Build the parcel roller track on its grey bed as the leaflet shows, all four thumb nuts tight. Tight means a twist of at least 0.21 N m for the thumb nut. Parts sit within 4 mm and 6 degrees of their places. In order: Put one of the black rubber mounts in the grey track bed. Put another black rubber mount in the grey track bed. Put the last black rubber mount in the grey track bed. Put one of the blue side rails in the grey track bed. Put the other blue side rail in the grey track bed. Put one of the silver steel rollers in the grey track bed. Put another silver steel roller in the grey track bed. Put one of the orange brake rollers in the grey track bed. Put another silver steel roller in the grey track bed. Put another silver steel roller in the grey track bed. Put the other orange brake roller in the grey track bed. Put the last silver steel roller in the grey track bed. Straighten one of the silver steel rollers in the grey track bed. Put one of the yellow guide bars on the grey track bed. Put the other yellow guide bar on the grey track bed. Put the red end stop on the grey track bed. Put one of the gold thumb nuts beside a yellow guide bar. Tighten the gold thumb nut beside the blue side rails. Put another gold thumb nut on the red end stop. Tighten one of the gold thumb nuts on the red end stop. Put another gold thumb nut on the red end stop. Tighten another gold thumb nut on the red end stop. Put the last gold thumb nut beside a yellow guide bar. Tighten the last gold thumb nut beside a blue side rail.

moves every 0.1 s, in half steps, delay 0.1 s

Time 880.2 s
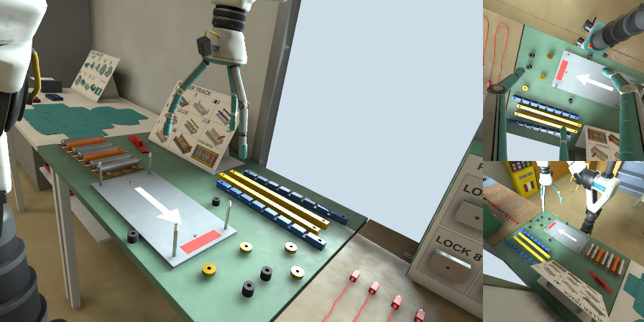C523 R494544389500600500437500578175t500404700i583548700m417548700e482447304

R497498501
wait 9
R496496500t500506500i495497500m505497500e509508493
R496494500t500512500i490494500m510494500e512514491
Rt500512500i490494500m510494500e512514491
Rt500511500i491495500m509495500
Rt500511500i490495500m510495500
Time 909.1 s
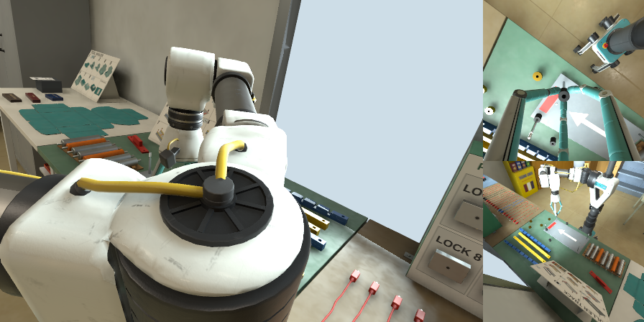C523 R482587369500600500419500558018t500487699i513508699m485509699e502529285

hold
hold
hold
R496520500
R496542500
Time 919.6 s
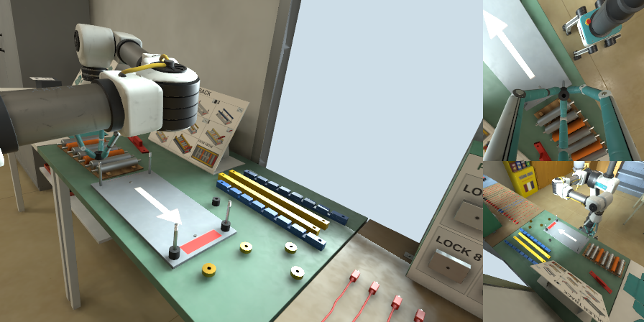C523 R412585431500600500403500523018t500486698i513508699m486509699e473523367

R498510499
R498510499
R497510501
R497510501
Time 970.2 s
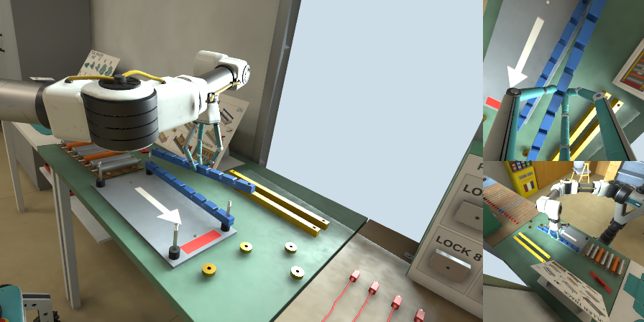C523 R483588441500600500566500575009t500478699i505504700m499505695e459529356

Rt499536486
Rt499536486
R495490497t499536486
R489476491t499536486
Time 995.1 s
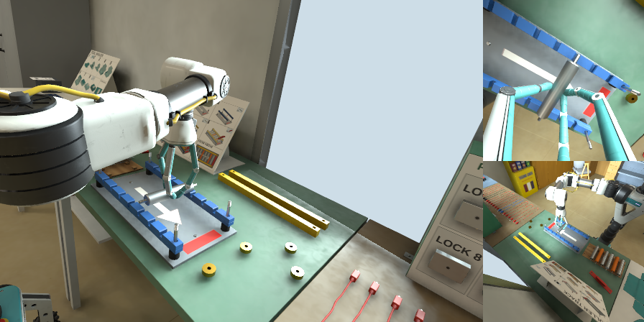C523 R472593406500600500575500434016t500467699i503503700m495503699e451532320

R498512499
R497516498
R496520500
R497520501
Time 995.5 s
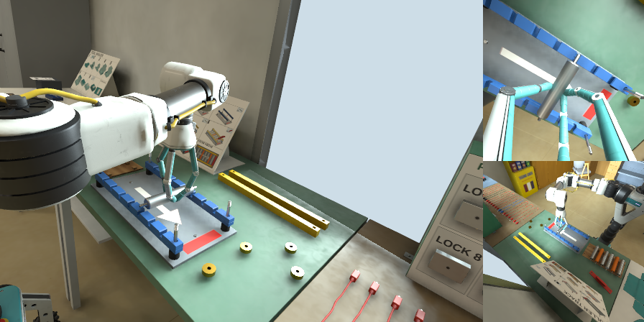C523 R472596405500600501576500435016t500467699i503503700m495503699e450533319

R497520501
R497518501
R496514500
R496508500
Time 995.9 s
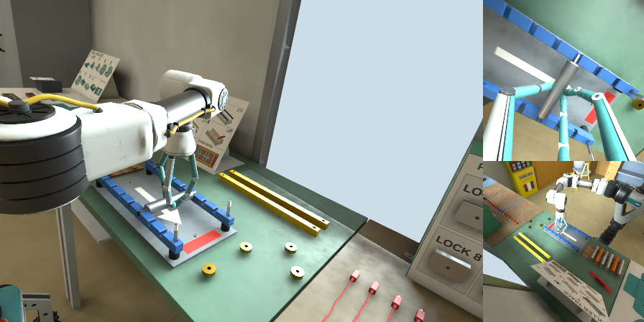C523 R472600406500600501576500435016t500467699i503503700m495503699e450534319

R497504501
R497500501
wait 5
Rt500508499i488493495m511494496
R495496501t500501500i500500501m500500501
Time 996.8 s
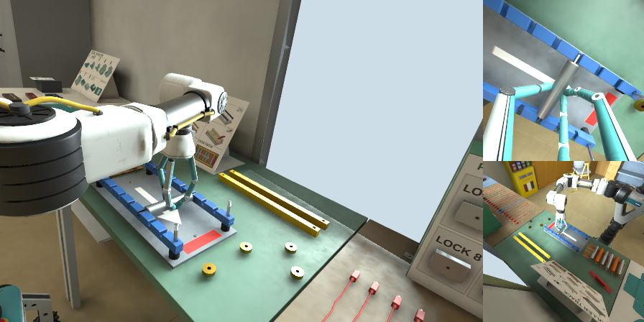C523 R472601406500600501576500435016t500467699i503503700m495503699e450534319

Rt500499500i501500500m499500500
R493494503t500498499i501500499m499500499
R493492503t500498500i502500499m499500499
R493490503t500497500i502500499m498500499
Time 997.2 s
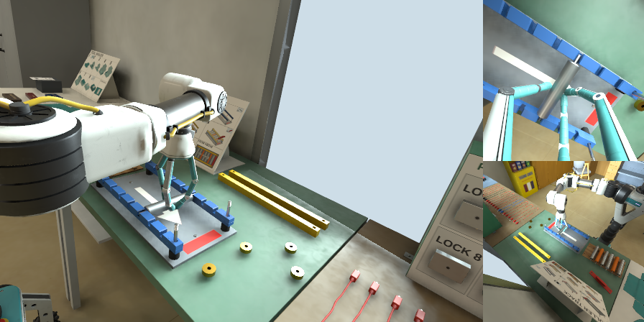C523 R472601406500600501576500435022t500465699i505506700m493505700e450534319

R493488503t500492500i511505499m488505499
R493486503t500493500i519508498m480510499
R495482504t500496500i525511498m477511499
R496482502t500501501i514506500m490506500
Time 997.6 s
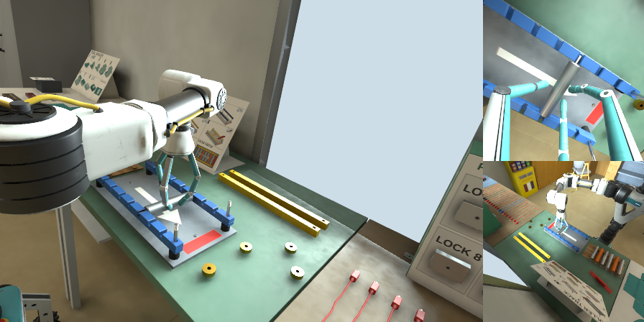C523 R471599406501600501576500435053t500457699i523514698m474515699e450533319

R497486501t500503501i504502501m499501501
Rt500504500i497499501
Rt500504500
Rt500504500
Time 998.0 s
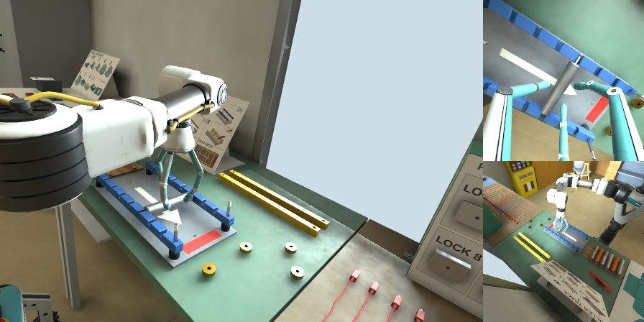C523 R471597406500600501576500435054t500461699i527515699m473516700e450533320

Rt500504500
Rt500504500
Rt500504500
R496494500t500498500i505503500m496502500
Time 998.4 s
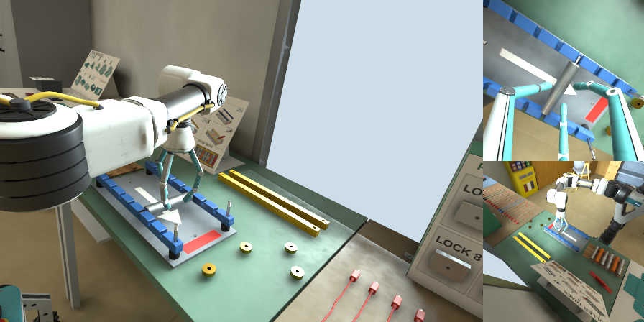C523 R471597406500600501576500435050t500467699i526515699m473516700e450533320

R496478500i506503500m495503500
R493462503
R481458516
R462464533
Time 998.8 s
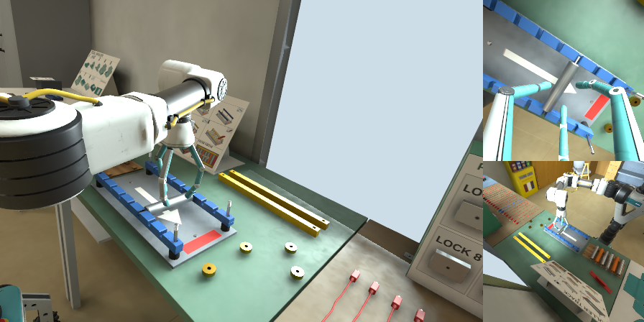C523 R470592407500600501576500435060t500463699i532518699m469518700e451532320

R436476555498498499500
R417482572
R404488582e523492574
R399490586500498500500e521490581
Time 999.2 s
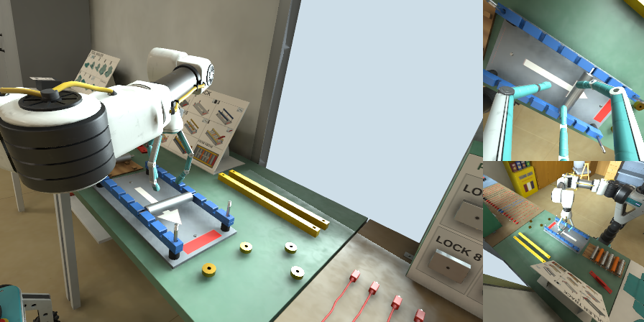C523 R458589419501600500577500436060t500463699i532518699m469518700e455531331

R399494586
R399498586
R399500586499498502500
R399500586
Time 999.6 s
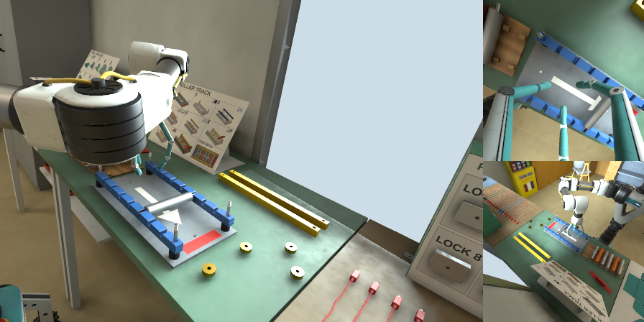C523 R441589435501600500577499437060t500463699i532518699m469518700e458530349

R399502586502498501500
R399504586502498501500e494498611
R399506586e487498614
R399508586500498500500e482496611
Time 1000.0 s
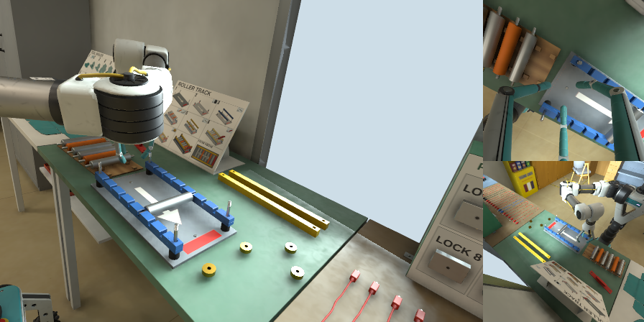C523 R423590451501600500578499438060t500463699i532518699m469518700e458529371

R405510580
R416512571502498501500
R436514552502498501500
R458514535
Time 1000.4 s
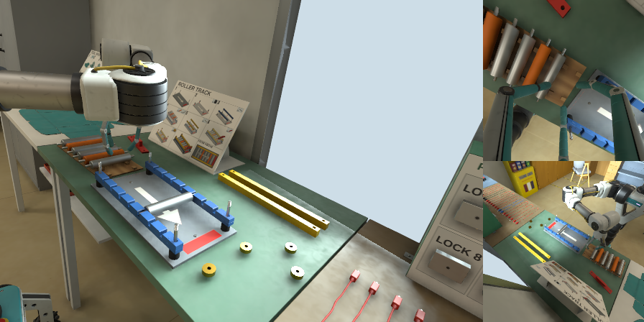C523 R409592464500600500579500439060t500463699i532518699m469518700e454529389

R477510519
R489504507
hold
hold
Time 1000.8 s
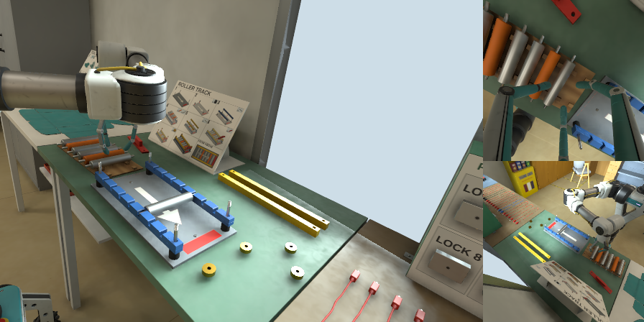C523 R406594466500600500579500439060t500463699i532518699m469518700e453530392

hold
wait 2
R497516498
R495532497
R496540495
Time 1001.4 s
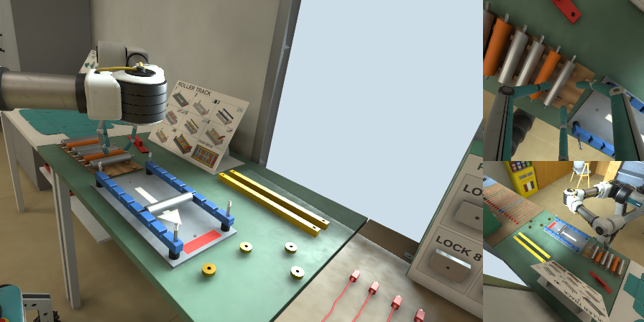C523 R406595466500600500579500439060t500463699i532518699m469518700e453531391

R497536498
R498532499
R497530501
R497528501
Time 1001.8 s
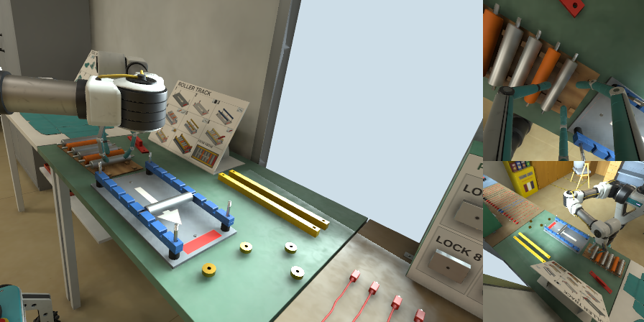C523 R406602466500600500579500439060t500463699i532518699m469518700e453535391

R497524501
R496516500
hold
hold
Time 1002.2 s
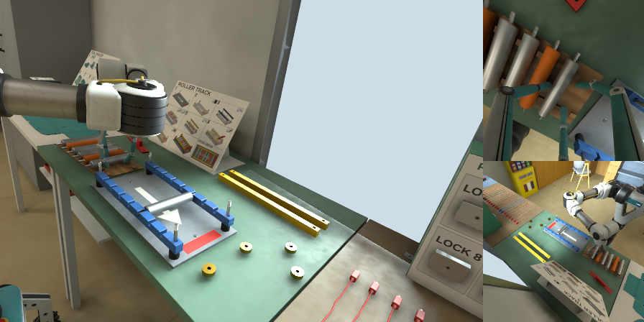C523 R406606466500600500579500439060t500464699i532518699m469518700e453537391

R497498501t500502500i498499500m502498500
Rt500505500i496498500m504497500
Rm504497500
Rt500499500i496498500m505498500
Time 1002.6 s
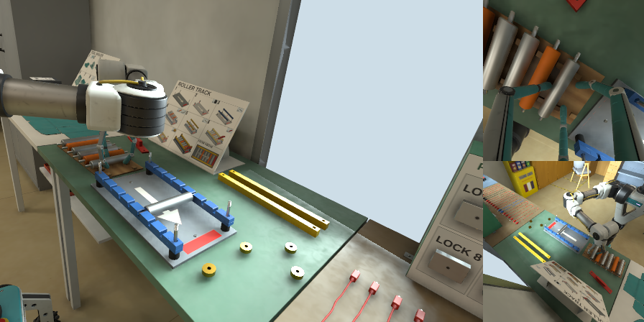C523 R406606466500600500579500439054t500467699i529517699m471516700e453537391

Ri496498500m505498500
Ri496498500m505498500
Ri496498500m504497500
Ri496498500m504497500
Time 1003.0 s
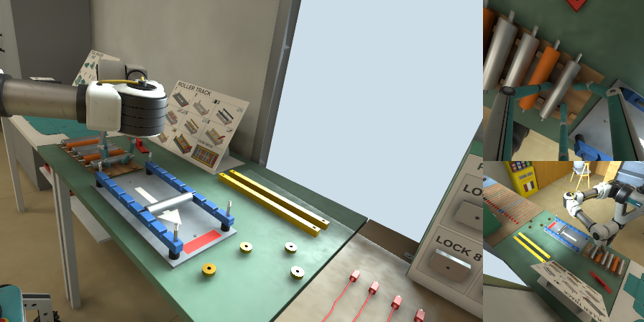C523 R406606466500600500579500439048t500465699i525514699m477514700e453537391

Ri496498500m504497500
Ri496498500m504498500
Ri496498500m504498500
Ri496498500m504498500
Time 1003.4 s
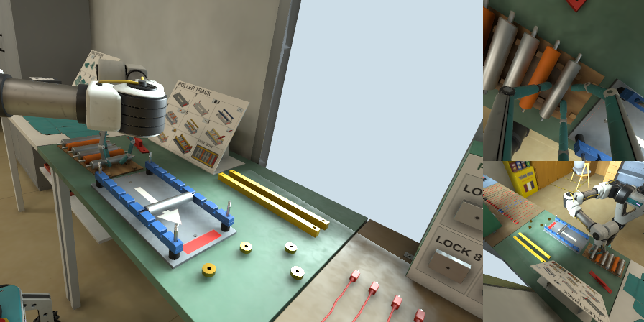C523 R406606466500600500579500439040t500465699i520512699m482510700e453537391

Ri496498500m504498500
Ri497498500m504498500
Ri497498500m504497500
Ri497498500m504497500
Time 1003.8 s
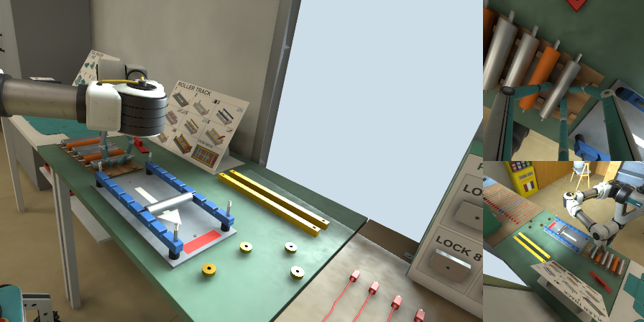C523 R406606466500600500579500439033t500465699i515509699m487508700e453537391

Ri497498500m504497500
Ri497498500m505498500
Ri497498500m505498500
Ri497498500m505497500
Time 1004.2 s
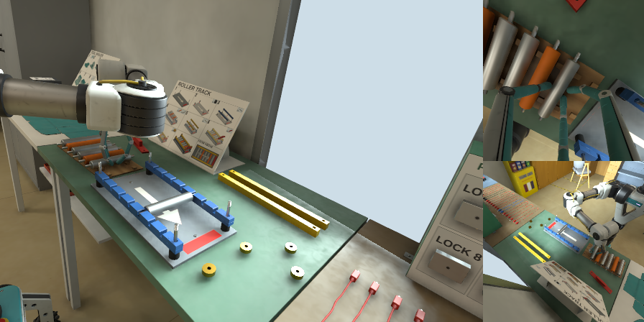C523 R406606466500600500579500439026t500464699i512507699m492505700e453537391

Ri497498500m505497500
Ri496498500
Ri496498500m503497499
Ri496498500
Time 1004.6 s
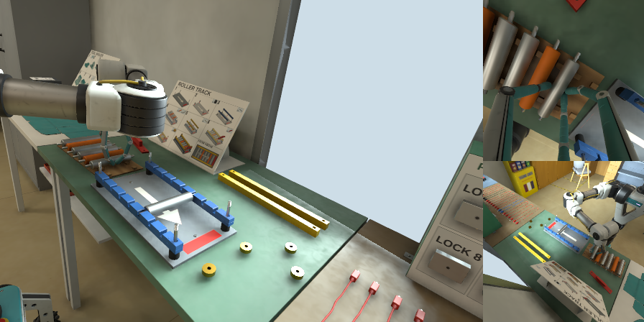C523 R406606466500600500579500439021t500464699i508505699m496504700e453537391

Ri496497500
Ri496497500
Rt500505500i495497498m507495497
Rt500511498i487492494m515491493
Rt500517496i480488489m522487488
Rm522487488
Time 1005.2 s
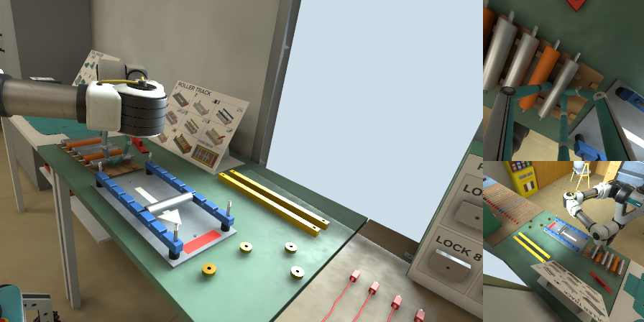C523 R406606466500600500579500439017t500466699i505503699m497503700e453537391

Rt500517496i479488490m523486489
Rm522486489
hold
hold
R497478501
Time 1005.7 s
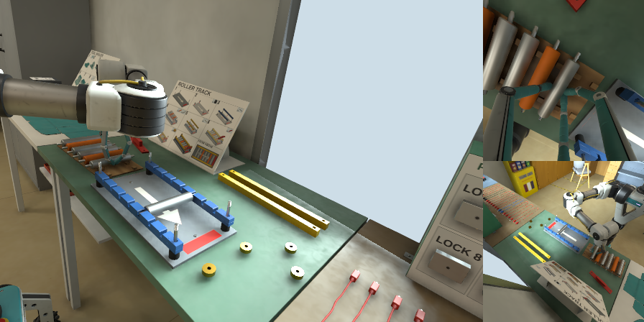C523 R406606466500600500579500439016t500467699i505503699m497503700e453537391

R498456499
R502432497
R507418488
R528418473
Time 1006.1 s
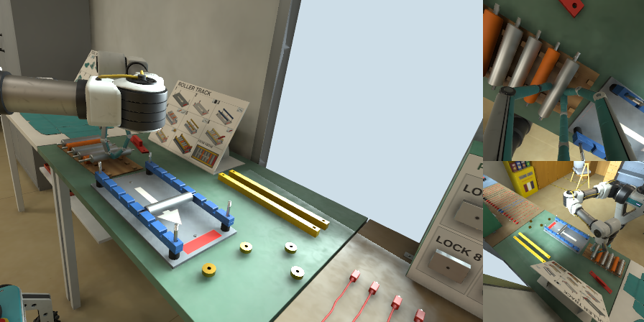C523 R407597465500600501579500439016t500467699i505503699m497503700e454532390

R550424451500502500500
R572440434
R584454422498504499500
R589468418
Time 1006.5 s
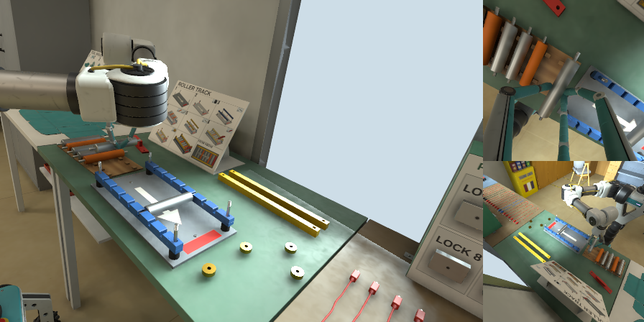C523 R418586455500600501578500438016t500467699i505503699m497503700e457527376

R591478415498504499500e515496383
R591486415e508500381
R591492415500504500500e502502380
R593498416
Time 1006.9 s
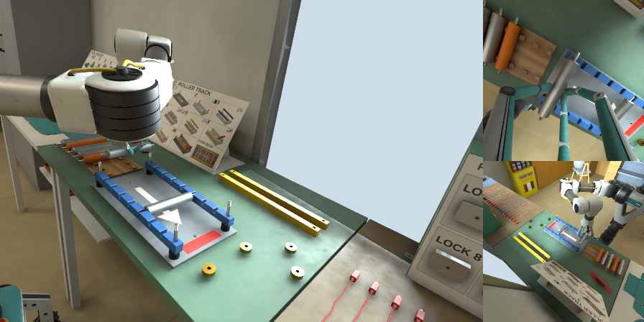C523 R435583439500600501577500436016t500467699i505503699m497503700e459527355

R593502416498504499500
R593510416
R590516416498504499500
R583524424
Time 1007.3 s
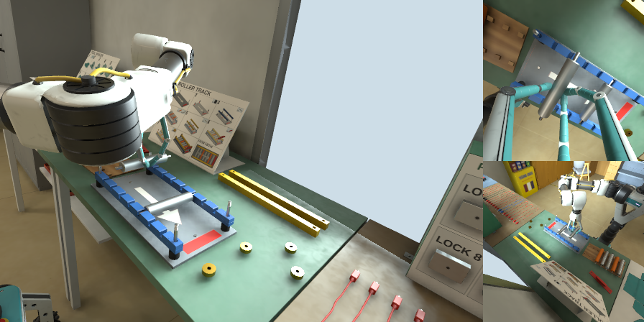C523 R451585423500600500576500435016t500467699i505503699m497503700e456529336

R570530435
R548534454500502500500
R528532473
R512520488
